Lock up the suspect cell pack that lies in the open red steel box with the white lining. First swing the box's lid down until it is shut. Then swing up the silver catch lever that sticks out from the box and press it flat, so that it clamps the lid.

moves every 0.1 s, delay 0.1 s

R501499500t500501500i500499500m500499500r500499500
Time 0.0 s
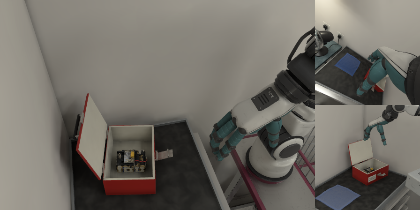C545 R547623343500600500403500477096t515488623i521606624m504606625r487607622e634604418

R495501504500501500500t500505501i500495501m500495500r500495500
R484505511500503501500t500504501i500495501
R472510519500506502500t500504501m500495500r500496500
R464514526500507502500t500507501i500496501m500500501r500498500
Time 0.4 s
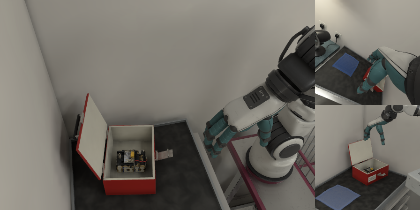C545 R542625346499600500402499480094t515492624i521601625m504602625r488602622e634604418

R459516531500508502500t500501500i500499500m500499500
R458517533500509502500m500499500
R460516532501509503500
R459516532501509503500t500499500
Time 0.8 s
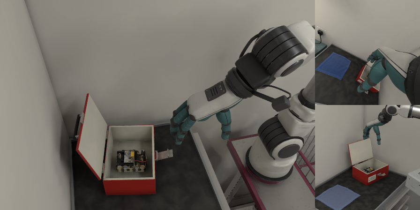C545 R524632358497600500400497492091t515494624i521599625m504600626r488601622e631603417

R460516532500508503500
R460517532500508503500
R459517532500509503500
R459516531501509503500
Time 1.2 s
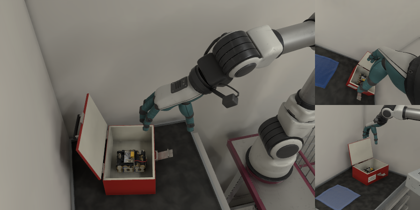C545 R507640372494600501400494504091t515494624i521600625m504600626r488601622e624602415

R457515531501509502500
R458514528500508502500
R456515527500508503500
R456514527500508503500
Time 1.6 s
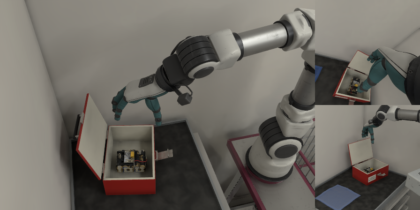C545 R488646384491600502402491516091t515494624i521600625m504600626r488601622e612601414

R453513525501509503500
R453511522501509503500
R456509518500508503500
R463506513500506502500
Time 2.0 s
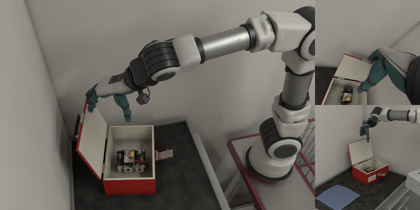C545 R468652394488599504405488528091t515494624i521600625m504600626r488601622e596602414

R476503507500504502500
R491501502
hold
R502498499
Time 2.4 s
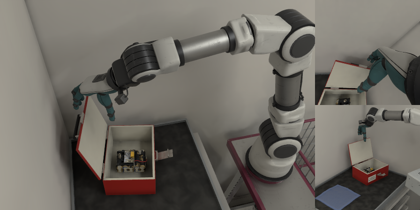C545 R459654397487599504407486533091t515494624i521600625m504600626r488601622e586604414

hold
hold
hold
R503497498
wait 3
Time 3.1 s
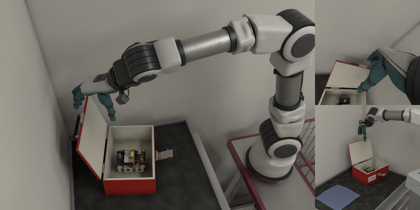C545 R460654397487599504407486533091t515494624i521600625m504600626r488601622e586604414

R491501498t500510500i500495500m500491500r500491500
R481504497m500489500r500489500
R474511497t500504500i500495500m500496500r500495500
R475515498500501500500t500503500i500495500m500497500r500497500
R478522498t500501500i500499500m500499500
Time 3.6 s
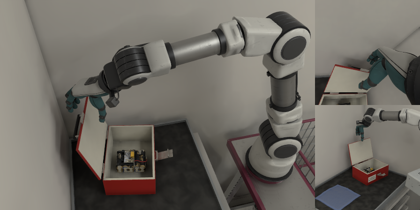C545 R453656396487599504406486533075t515502625i521594625m504591626r488591622e579606413

R484525498t500509500i500497500m500497499
R491526498t500501500m500499500
R497526499t500507500i500494500m500497500
R503522499501500501500t500497500i500499500m500500501
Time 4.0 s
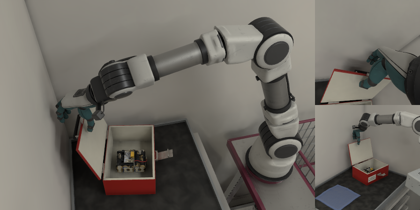C545 R445667396487599504407487533068t515507625i521591625m504590625r488590622e570609412

R509517500501500502500
R516509499501500503500m500501500
R523499499501500505500
R528492499503500507500
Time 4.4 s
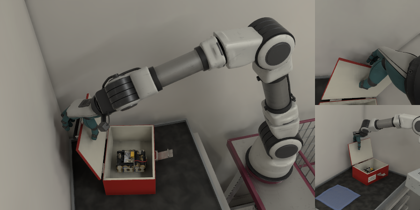C545 R448675396485599505407484533070t515505625i521589625m504589626r488590622e573608412

R531490499503500509500
R533490499504501510500r500497500
R535492500504502511500
R536495500504502511500
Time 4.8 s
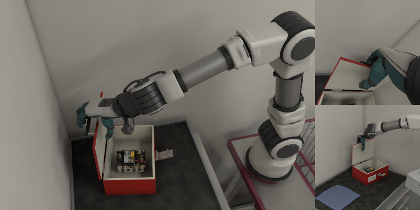C545 R459672396473596510410471533070t515504625i521590625m504589626r488591622e587604412

R537500500505502512500r499500500
R536505500505502512500r500501500
R535509500505502512500
R532514500505503511500t500501500
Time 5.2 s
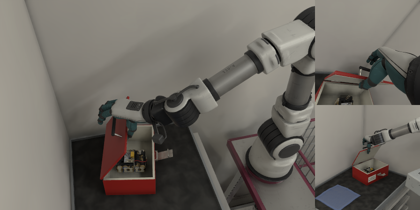C545 R473672397457589516417454532071t515503625i521590625m504589626r487589622e602601413

R531518499505503511500
R526521499505503510500
R523522500505503509500t500502500
R519524500505504507500
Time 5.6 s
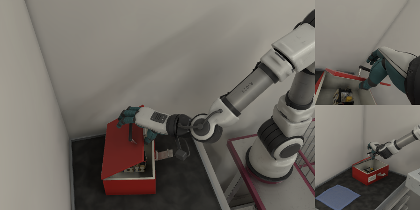C545 R485679397444580524427439531072t515503624i521590625m504589626r488590622e606601414

R515524500505504505500
R512522500504504503500
R511518500503505501500t501503500
R512515501503506499500
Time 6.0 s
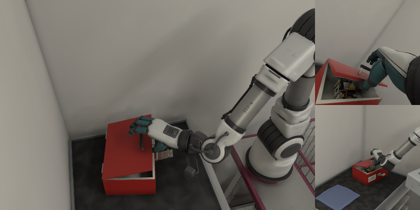C545 R491689398439573532434431530072t515503624i521590625m504589626r488590622e599602410

R512510501503506498500t501504500
R514507501503507497500
R517505501503508497500
R521504502503508496500
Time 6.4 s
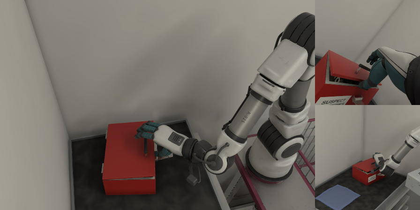C545 R496694398443572540435431533071t516503624i521590625m504589626r488590622e594603408

R526504504503508495500t497504500
R528505505503508495500t499500500
R526507505503508496500t499498500
R517504503502506497500
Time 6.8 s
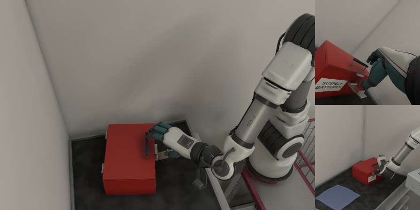C545 R506697400453573549436433538068t515507624i521590625m504589626r488590622e595602407

R507501501t500498500
hold
hold
hold
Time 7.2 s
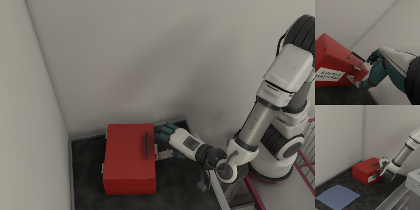C545 R510698401457574552436434540070t515504624i521590625m504589626r488590622e594603406

hold
hold
R500499500
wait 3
R508503502501503499500t500503500i500498500m500499500r500497500
R513509503502505498500t500510500i500495500m500497499
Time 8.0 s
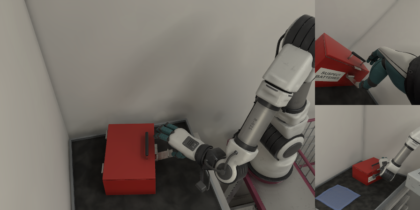C545 R510698402457574552436434540070t515504624i521590625m504589626r488590622e594603406

R509512504502505498500t500504500i500498500m500499500
R500511505502503499500t500511500i500494500m500496500
R493506506501500500500t500496500i500501500m500499500
R489501505500497500500i500501500
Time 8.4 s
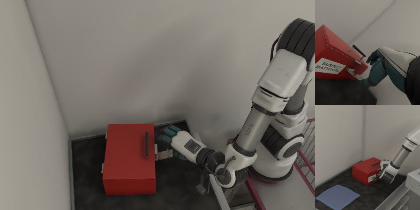C545 R513703404462573557437435542060t515511624i521586625m504587625r488587622e589604403

R490492503500496501500t502494500m500501500
R492486501500495501500
R492484499499494501500
R492485499498493501500
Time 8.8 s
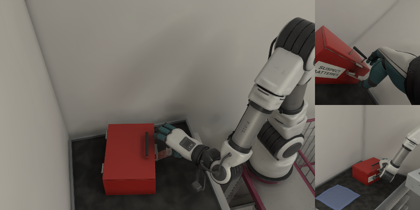C545 R508701405459573555435434539066t515505624i521586625m504587625r488587622e590603405

R491487499498493501500
R490489500497492500500t501501500
R490492499496490498500
R491494500495489495500t500502500
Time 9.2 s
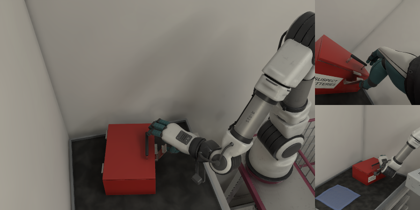C545 R504696404454574548432435534066t515505624i521586625m504587625r488587622e597602409

R492497500493488493500
R493499500492487491500t500502500
R495500500492486490500
R496500499492486490500
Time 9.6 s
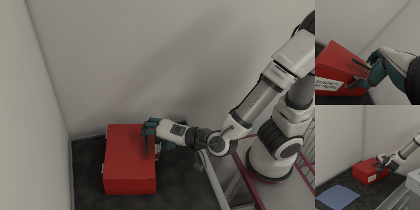C545 R500696404454581535422444528065t515506624i521586625m504587625r488587622e607601414

R497501498492486490500
R498501498493487491500
R499499499496491495500
R501498500498497498500
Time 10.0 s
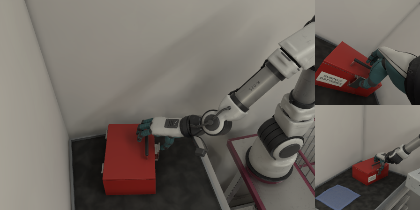C545 R498697403462591516409460515064t515507624i521586625m504587625r488587622e614601417

hold
hold
Rt500506500i500494500m500494500r500494500
Rt500512500i500488500m500488500r500488500
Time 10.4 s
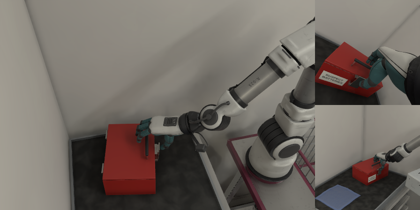C545 R498697403464592513408462513064t515507624i521586625m504587625r488587622e615601417

Rt500512500i500488500m500488500r500488500
Rt500499500i500488500m500488500r500488500
Rt500507499i500498499m500501499r500499500
Rt502525496i500492498m500498498r500496499
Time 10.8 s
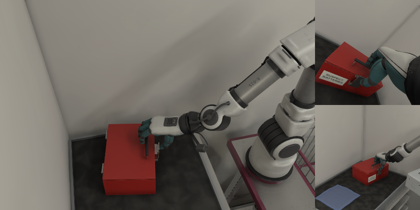C545 R498697403464592513408462513048t515511625i521573625m504575626r488577622e615601417

Rt503542489i499486495m500495497r500494499
Rt504542488i499483496m500491498r500493499
Rt504542486i499479494m500486497r500492498
Ri500478494m500485497
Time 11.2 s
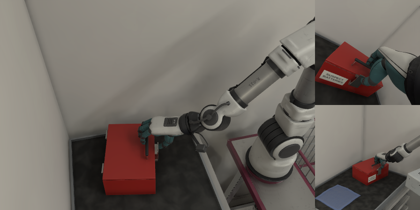C545 R498698403464592513408462513041t515517624i521571624m504575624r487577622e615601417

hold
hold
Rt504541487i499481494m501488497r501493499
Rt503531492i499486496m500491497r501495499
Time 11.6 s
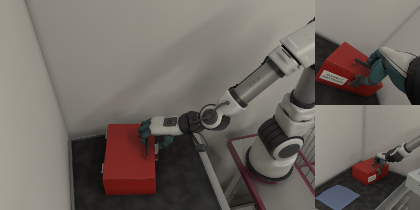C545 R498697403465593513408463512040t515516624i522569625m504574625r487577621e615601417

R501497499t501511499i500495499m500497499r500498500
R501495499t500499500i500501500m500501500r499501500
R502492499t500497500i500503500m500503500r499503500
R502487499t500496499i500505500m500505500r500506500
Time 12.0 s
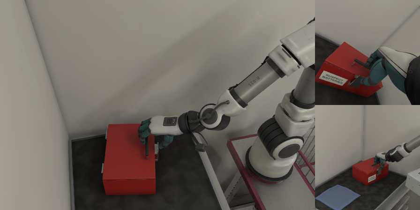C545 R498697403464593513408463513044t515513625i522571625m504575625r487577622e615601417

R504480499t500487499i500519500m500516500r500516500
R505474499t500486500i500521500m500516500r500516500e522502499
R510468500t500490500i500515500r500509500
R516464500t500497500
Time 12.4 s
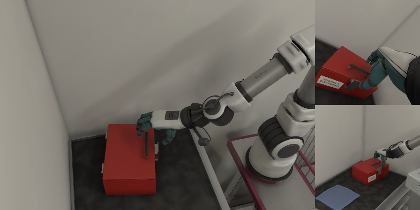C545 R499690403464592513408462513070t515503624i522587626m504588626r487591622e622602418

R524463499
R529466500t500501500
R533470500
R533476500
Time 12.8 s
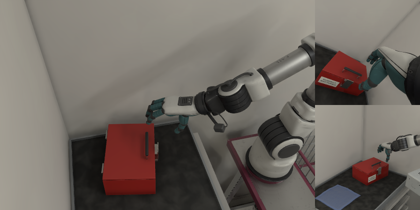C545 R509674403463592513409462513077t514500624i522593625m504593625r487593622e638605421

R530483500
R524488500
R514493500
hold
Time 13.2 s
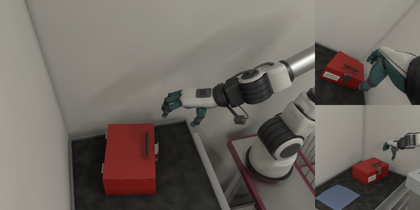C545 R520668403463592513409462513077t514501624i522593625m504593625r487593622e652610429

hold
R501499499
hold
hold
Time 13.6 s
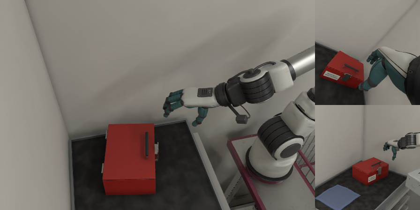C545 R521668403464592513408462513077t514501624i522593625m504593625r487593622e653611429

hold
hold
hold
hold
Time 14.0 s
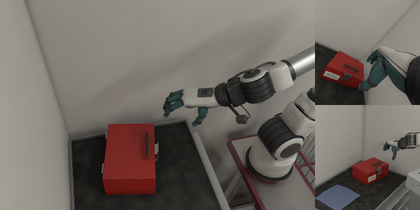C545 R521668403464592513408462513077t514501624i522593625m504593625r487593622e653611429

done
